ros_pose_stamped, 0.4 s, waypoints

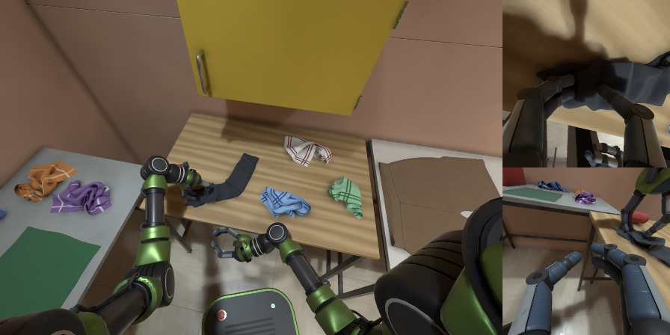R 367 80 800, 48 85 -21, 87 -42 26, 14, tips 0 -16 145, 12 15 147, -12 15 147. L 562 135 803, 1 -16 -99, 8 -98 16, 33, tips 0 25 146, 12 -25 147, -12 -25 147. Base. Head -9 54. Camera 105 -11 1595, 57 -9 -81, -15 -99 0
right_pose: {position: {x: 0.3668, y: 0.0797, z: 0.8001}, orientation: {x: -0.613, y: -0.479, z: -0.580, w: 0.244}}
right_gripper: {position: 0.0138}
right_thumb: {thumb_x: 0.0000, thumb_y: -0.0158, thumb_z: 0.1454}
right_index: {index_x: 0.0115, index_y: 0.0151, index_z: 0.1467}
right_middle: {middle_x: -0.0115, middle_y: 0.0151, middle_z: 0.1468}
left_pose: {position: {x: 0.5619, y: 0.1354, z: 0.8028}, orientation: {x: 0.996, y: 0.040, z: 0.001, w: 0.079}}
left_gripper: {position: 0.0334}
left_thumb: {thumb_x: 0.0000, thumb_y: 0.0252, thumb_z: 0.1456}
left_index: {index_x: 0.0115, index_y: -0.0252, index_z: 0.1466}
left_middle: {middle_x: -0.0115, middle_y: -0.0253, middle_z: 0.1465}
base: {forward: 0.0000, left: 0.0000, turn_left: 0.000}
head: {pan: -0.152, tilt: 0.951}

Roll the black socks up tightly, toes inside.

right_pose: {position: {x: 0.3668, y: 0.0800, z: 0.8001}, orientation: {x: -0.613, y: -0.479, z: -0.580, w: 0.244}}
right_thumb: {thumb_x: 0.0000, thumb_y: -0.0166, thumb_z: 0.1460}
right_index: {index_x: 0.0115, index_y: 0.0152, index_z: 0.1468}
right_middle: {middle_x: -0.0115, middle_y: 0.0146, middle_z: 0.1469}
left_pose: {position: {x: 0.5622, y: 0.1382, z: 0.8016}, orientation: {x: 0.992, y: 0.039, z: 0.003, w: 0.121}}
left_gripper: {position: 0.0154}
left_thumb: {thumb_x: 0.0000, thumb_y: 0.0149, thumb_z: 0.1424}
left_index: {index_x: 0.0115, index_y: -0.0164, index_z: 0.1448}
left_middle: {middle_x: -0.0115, middle_y: -0.0165, middle_z: 0.1447}
base: {forward: 0.0002, left: 0.0000, turn_left: 0.000}
head: {pan: -0.152, tilt: 0.949}
